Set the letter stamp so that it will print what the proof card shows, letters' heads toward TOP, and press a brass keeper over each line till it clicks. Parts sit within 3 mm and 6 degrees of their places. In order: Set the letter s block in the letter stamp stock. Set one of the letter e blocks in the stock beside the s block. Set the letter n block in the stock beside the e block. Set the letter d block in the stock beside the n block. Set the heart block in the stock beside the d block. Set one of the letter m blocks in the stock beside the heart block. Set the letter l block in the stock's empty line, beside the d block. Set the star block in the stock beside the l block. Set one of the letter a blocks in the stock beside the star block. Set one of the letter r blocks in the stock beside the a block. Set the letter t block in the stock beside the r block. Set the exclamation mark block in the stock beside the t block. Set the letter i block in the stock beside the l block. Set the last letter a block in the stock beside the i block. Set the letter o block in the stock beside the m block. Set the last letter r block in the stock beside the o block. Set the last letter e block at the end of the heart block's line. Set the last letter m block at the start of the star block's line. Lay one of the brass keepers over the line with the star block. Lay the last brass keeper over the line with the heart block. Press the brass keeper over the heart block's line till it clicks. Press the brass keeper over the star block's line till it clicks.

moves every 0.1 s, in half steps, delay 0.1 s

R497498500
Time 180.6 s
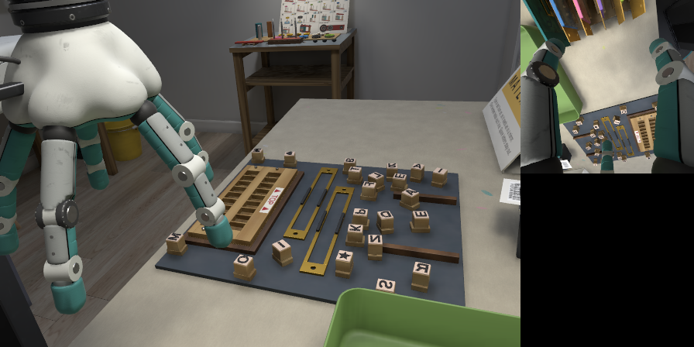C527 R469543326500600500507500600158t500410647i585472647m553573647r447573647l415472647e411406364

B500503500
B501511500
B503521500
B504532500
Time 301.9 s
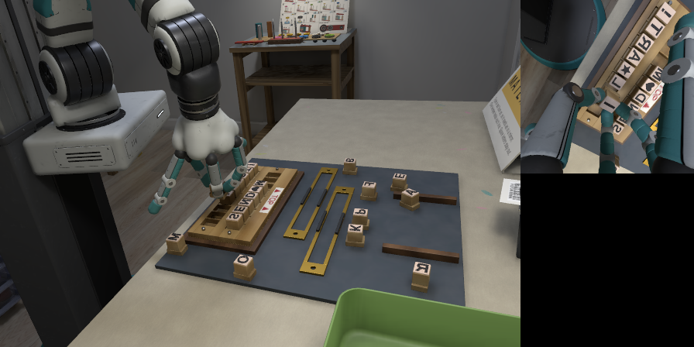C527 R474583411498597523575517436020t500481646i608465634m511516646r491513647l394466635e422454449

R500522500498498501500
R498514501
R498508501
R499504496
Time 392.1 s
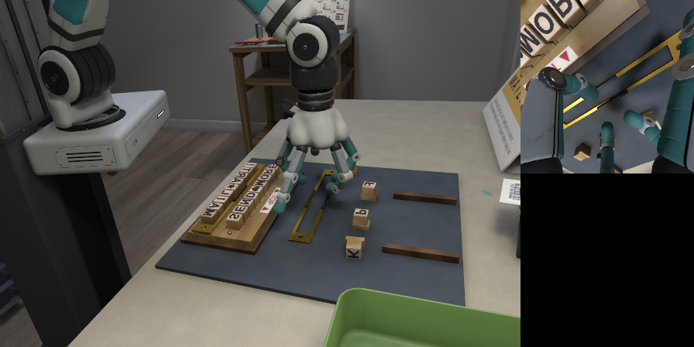C527 R520592418500600500593500464046t500469632i613463629m518525633r482525633l387463629e447464449

R498530501
R498526501
R497520500
R499514498m499498500r501498500
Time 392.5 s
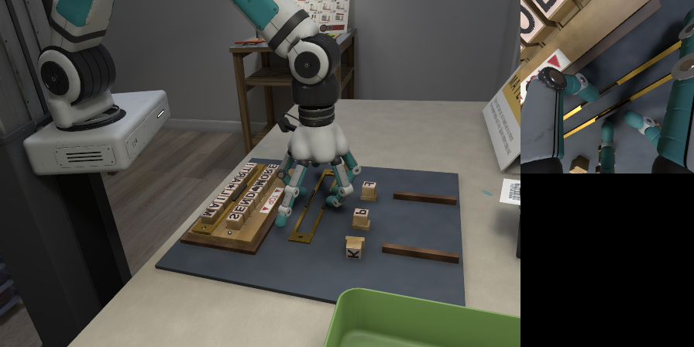C527 R520598418500600500593500464046t500469632i613463629m518525633r482525633l387463629e450467447

R499508498t500503501m497496500r503495500
Rm497496500
Rt500503500m497496500r503495500
Rm497495500r501499500
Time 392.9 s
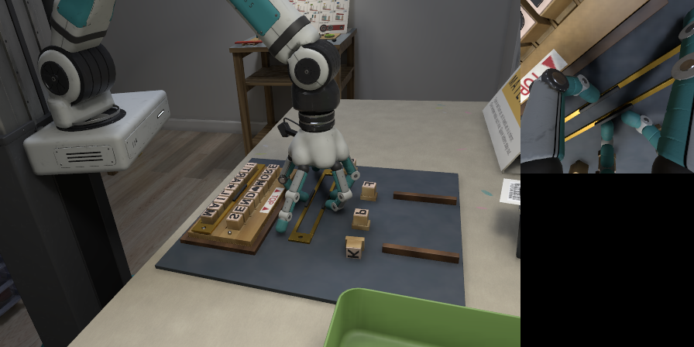C527 R520600418500600500593500464038t500472633i613463629m515522633r485521634l387463629e451468447

Rm500499499r501499499
R498500501t500504498i499500501m499498498r502497497l502501502
Rt500505497i494502505m499497497r503496497l506502505
hold
Rt500504498i494502505r502496498l506502505
Ri494502505l506502505
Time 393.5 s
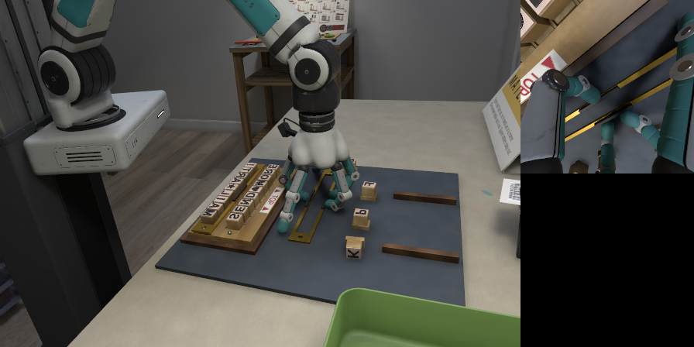C527 R520600418500600500593500464037t500472633i608465633m515521632r485521633l392465633e451468447

Ri494502505l506502505
R497498500
Ri494502504l506502505
hold
Ri494502504l506502504
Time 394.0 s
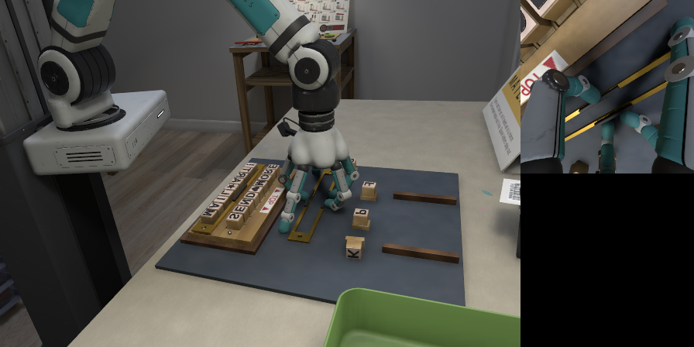C527 R519600418500600500593500464037t500472633i605466636m515521632r485521633l395466636e451468447

Ri494502504l503501502
R498496501
R498490501i493502504l506502504
R499482498
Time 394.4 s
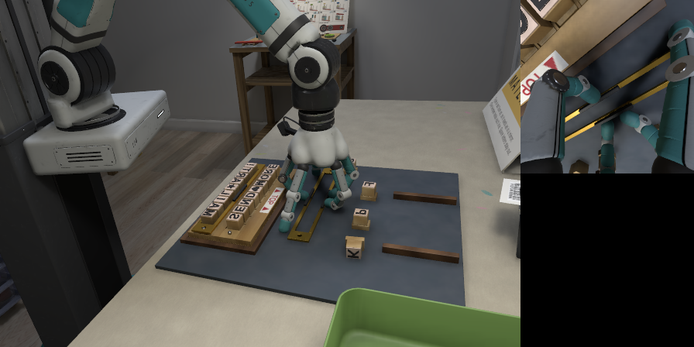C527 R519599419500600500593500464037t500472633i602467638m515521632r485521633l396467637e451467447

R499476498i494502504l506501504
R499470498l505501503
R498466501i496501502r501496498
R490462500500500503500
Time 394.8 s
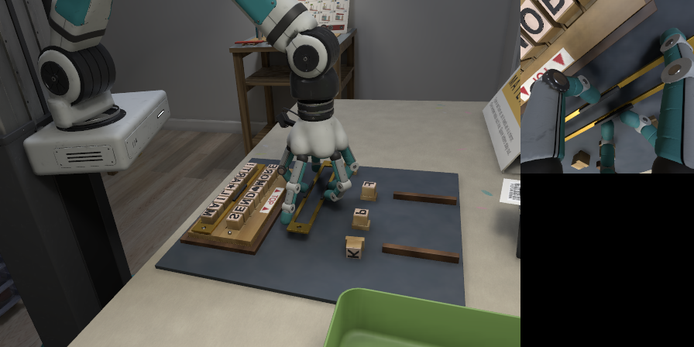C527 R519595418500600500593500464037t500472633i596469642m515521632r485521633l403468641e448466448

R476458501501500504500i498500501l502501501
R453462500503500508500
R428472501506500511500
R413486500505500514500
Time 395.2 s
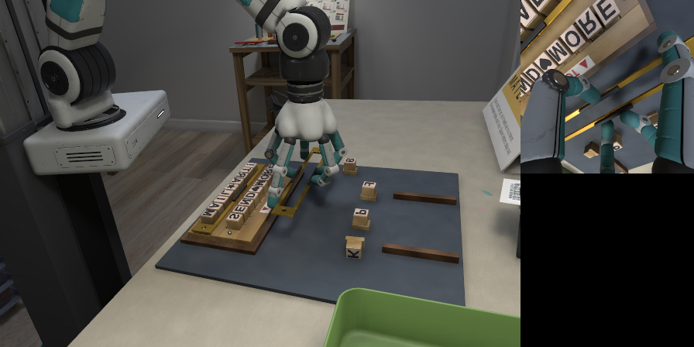C527 R512587419496600501593504464037t500472633i593470643m515521632r485521633l405469643e442462450

R410500500505500516500
R423510500506500515500
R443516500506500511500
R466512501502500506500
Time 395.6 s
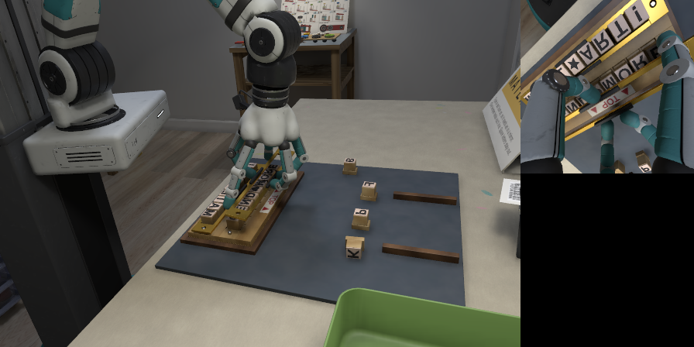C527 R494588419486599506592515464037t500472633i593470643m515521632r485521633l405469643e436458451

hold
R496498501
hold
hold
hold
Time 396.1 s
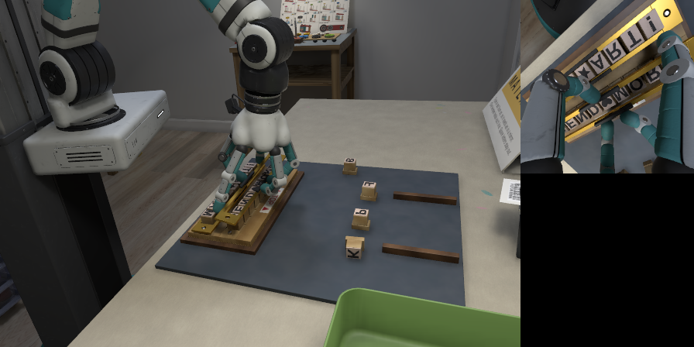C527 R491589419484599506592517464037t500472633i593470643m515521632r485521633l405469643e435458450

R499504498
R500508497
R500510500
R498508501
R496506501
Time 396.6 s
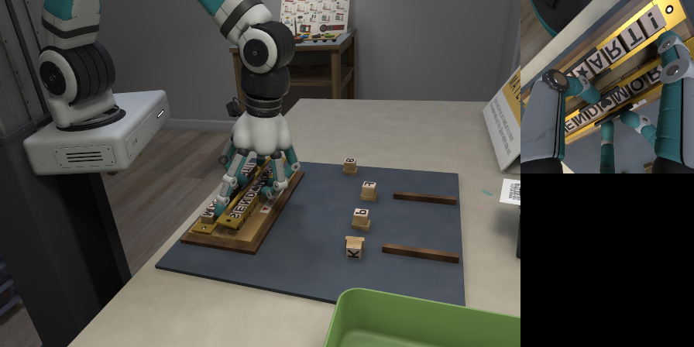C527 R492591419484599506592517464037t500472633i593470643m515521632r485521633l405469643e436459450

R493502500
hold
R496500501499500498500
R498504501
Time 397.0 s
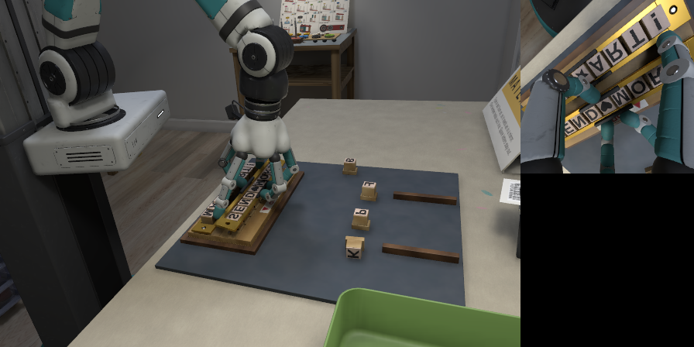C527 R491592419484599506592517464037t500472633i593470643m515521632r485521633l405469643e436459450

R500506500
R499508498501500502500
R499506498
hold
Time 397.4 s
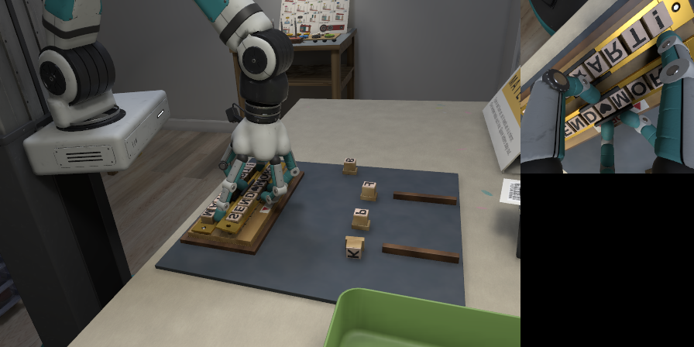C527 R491593419484599506592517464037t500472633i593470643m515521632r485521633l405469643e437460449

R498500501
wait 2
R499502498t500503499m499498499r500496499l501500501
Rt500501500m500499500r500499500l501500500
Rt500499500m501500500r500501500l501500500
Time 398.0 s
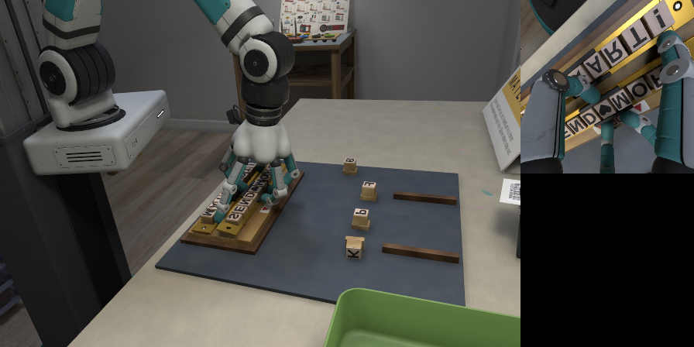C527 R491594419484598506592517464037t500472633i593469643m515521632r485521633l405469642e438460449

Rm501501500
Rt500499499r499501499l500501500
Rt500498500m501501500
Rt500496500m502503500r498503500
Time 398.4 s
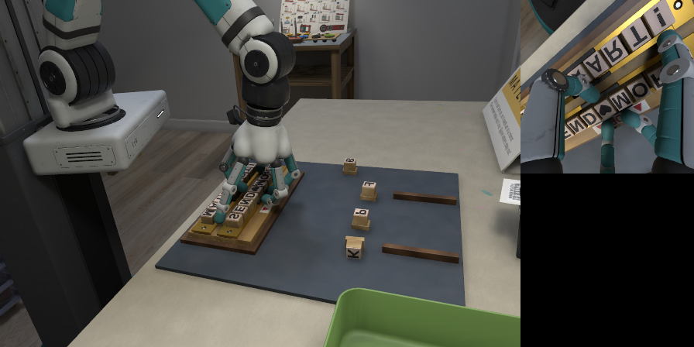C527 R491594419484598506592517464039t500471632i594469643m515522633r485522633l405469642e438460449

hold
Rl501501501
hold
Rt500498501
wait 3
